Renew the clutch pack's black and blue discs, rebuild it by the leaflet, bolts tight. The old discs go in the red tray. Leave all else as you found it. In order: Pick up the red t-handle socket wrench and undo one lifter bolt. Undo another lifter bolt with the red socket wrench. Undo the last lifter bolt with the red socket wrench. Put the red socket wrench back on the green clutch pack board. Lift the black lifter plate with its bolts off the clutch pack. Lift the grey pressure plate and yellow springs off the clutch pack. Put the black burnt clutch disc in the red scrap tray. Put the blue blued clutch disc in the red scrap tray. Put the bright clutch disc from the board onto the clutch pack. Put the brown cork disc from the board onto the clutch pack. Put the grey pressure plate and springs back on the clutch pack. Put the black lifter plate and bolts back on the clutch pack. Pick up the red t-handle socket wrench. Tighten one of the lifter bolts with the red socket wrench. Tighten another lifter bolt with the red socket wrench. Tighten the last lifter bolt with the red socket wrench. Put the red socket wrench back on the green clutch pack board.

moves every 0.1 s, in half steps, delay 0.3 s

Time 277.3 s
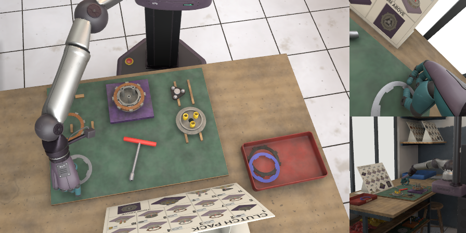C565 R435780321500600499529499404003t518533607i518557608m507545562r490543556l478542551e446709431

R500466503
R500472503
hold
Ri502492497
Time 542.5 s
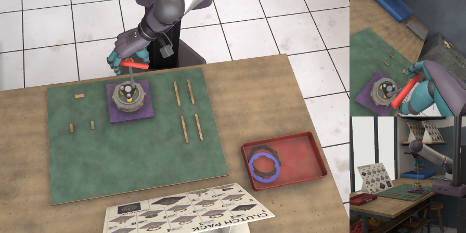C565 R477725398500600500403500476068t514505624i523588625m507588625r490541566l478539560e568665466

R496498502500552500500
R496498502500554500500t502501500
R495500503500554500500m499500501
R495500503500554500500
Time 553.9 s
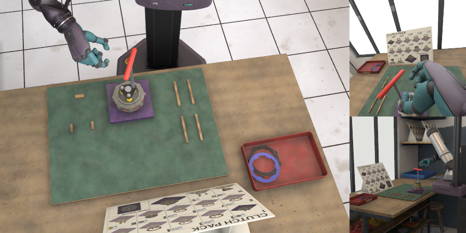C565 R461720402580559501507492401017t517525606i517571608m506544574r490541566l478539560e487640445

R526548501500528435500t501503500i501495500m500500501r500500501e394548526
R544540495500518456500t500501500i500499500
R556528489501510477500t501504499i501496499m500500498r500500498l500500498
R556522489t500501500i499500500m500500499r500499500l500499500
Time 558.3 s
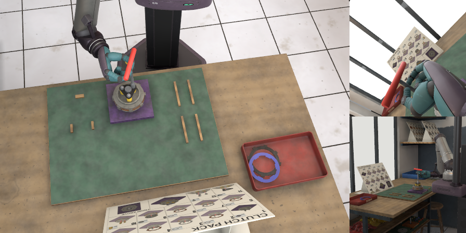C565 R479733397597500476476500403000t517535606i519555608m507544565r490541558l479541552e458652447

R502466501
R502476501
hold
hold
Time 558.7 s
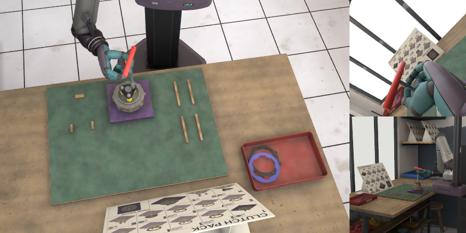C565 R479729397597500476476500403000t517535606i519554608m507545565r490542557l479541552e460649449

R500498503
hold
R500498500500498503500
R501496480497484519500
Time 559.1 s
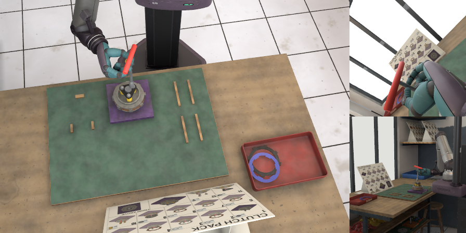C565 R479727397597500476476500403000t517535606i519554608m507545565r490542557l479541552e460648450

R502492457496468536500
R505490439494456550500
R505488431492450556500
R507488430492448559500e550498471
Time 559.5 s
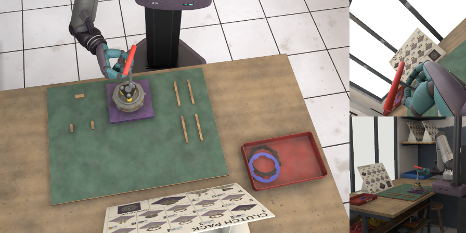C565 R479727396598504480480498402000t517535606i519554608m507545565r490542557l479541552e461648449

R508490428490448559500
R509496430487448559500
R511502431484448560500
R510508432480448559500
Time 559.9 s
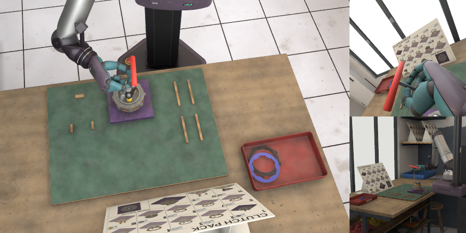C565 R480727384592538510514492401000t517535606i519554608m507545565r490542557l479541552e469647445

R511514434475448555500
R513522435470448551500
R513530438466448550500
R513538441463448547500
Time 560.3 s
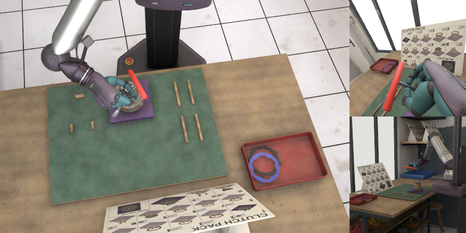C565 R480729375572564527541492409000t517535606i519554608m507545565r490542557l479541552e474649441

R512544445460446545500e534536463
R512556448457446542500
R513570451457446539500t502504498r500501500
R510596457455448535500
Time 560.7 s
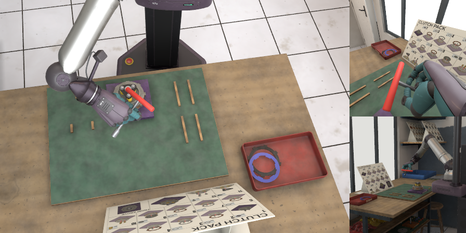C565 R481735365542585530568492427000t517535606i519554608m507545565r490542557l479541552e479654434

R508618462454450530500
R505632473458458522500e504558464
R503632481466466516500
R503620490
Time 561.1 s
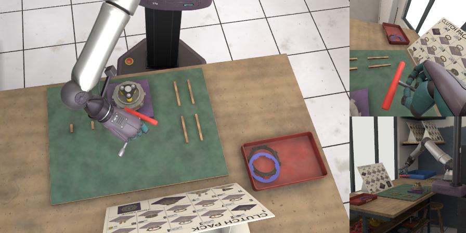C565 R482749356515598516588495453000t518535606i519554608m507545565r490542558l479541552e483660428

R503602497488490505500
R500574500
R500548503
R500530503
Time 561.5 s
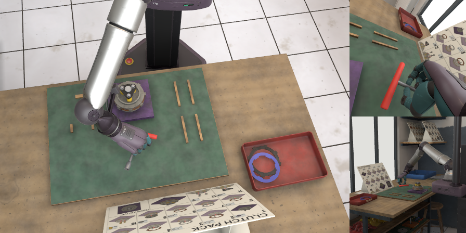C565 R482772351504600500596496471000t518535606i519554608m507545565r490542558l479541552e483672422

R500522503500500500500t500503499i500497498
R499514502t500501500i500499500
Rt500499500i500501500
Rt500496500i500503500
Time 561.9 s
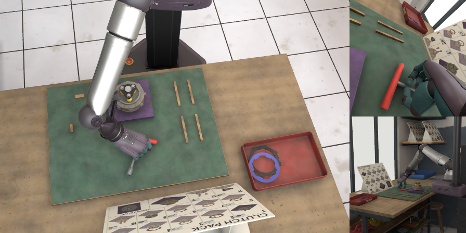C565 R482779351504600499596496472000t518535606i519554608m507545565r490542558l479541552e482675421

Rt500494500i500506500
Rt500490501i499512500m500499504r500498503l500498502
R500498503t500496501i499509500m500500506r500498504l501498503
Rm500500506r500497504l500499505
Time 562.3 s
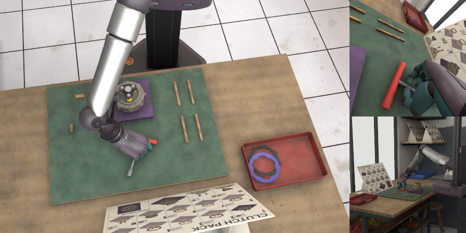C565 R482780351504600499596496472002t518533606i519556608m507545565r490542558l479541552e481677420

Rt499502500m500500505r500498503l500500504
Rm500499504r500500502l500500503
Rt499502500r500500502
Rt500501500l501500502
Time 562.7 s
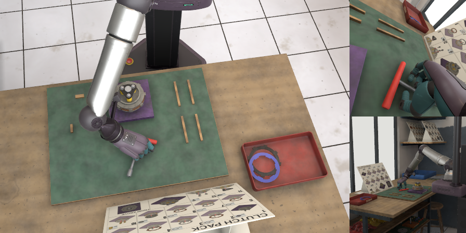C565 R482780351504600499596496472013t518527607i518566608m507544571r490539562l478539556e481677420

Rr500500502
hold
Rr500501501
Rr500501501
hold
R500486503
R500464503
R500440506t499489501i498511500
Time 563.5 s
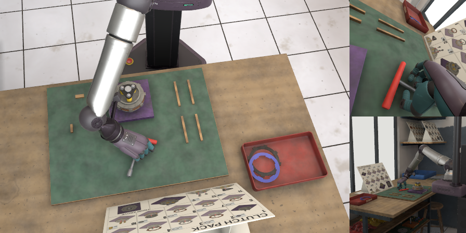C565 R482780351504600499596496472011t517529606i518566608m507543574r490540565l479539560e481677420

R501420511t497484508i498516507e515448520
R503404521t497485507i498514507e518434528
R504390529t498490506i499509507e522422536
R506380536t500494503e521416546
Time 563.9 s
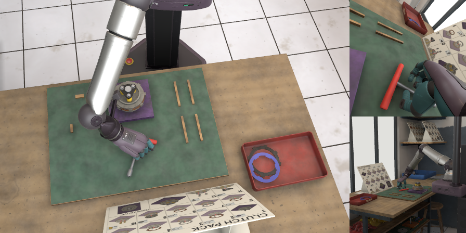C565 R482776352504600499596496471014t517527607i518568608m507543574r490540566l479539560e482674421

R505376541e520416551
R505384538t500499501e519426549
R503400534
R502428525
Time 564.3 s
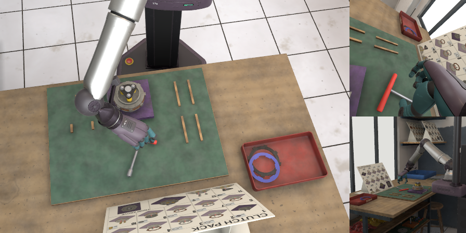C565 R483757356504600499596496471039t515510615i515584617m507543574r490540566l479539560e486658429

R501458514
R501482508
hold
hold
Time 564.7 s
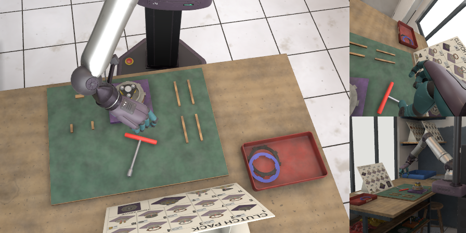C565 R483743361504600499596496471039t515510616i515584617m507543574r490540566l479539560e488650435

hold
hold
hold
hold
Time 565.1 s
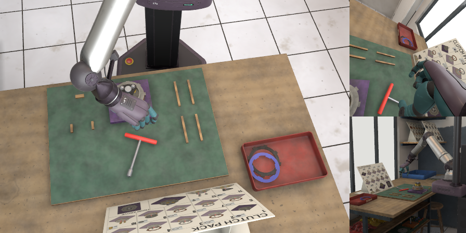C565 R483740362504600499596496472039t515510616i515584617m507543574r490540566l479539560e488649436

hold
hold
hold
hold
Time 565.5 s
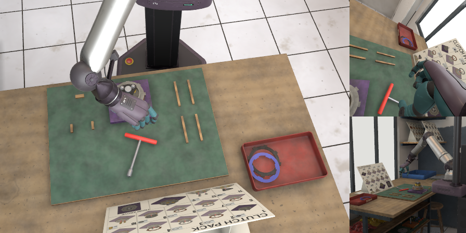C565 R483740362504600499596496472039t515510616i515584617m507543574r490540566l479539560e488649436

hold
hold
hold
hold
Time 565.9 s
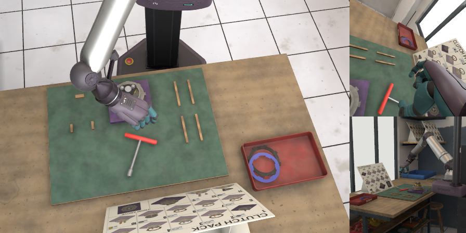C565 R483740362504600499596496472039t515510616i515584617m507543574r490540566l479539560e488649436

done
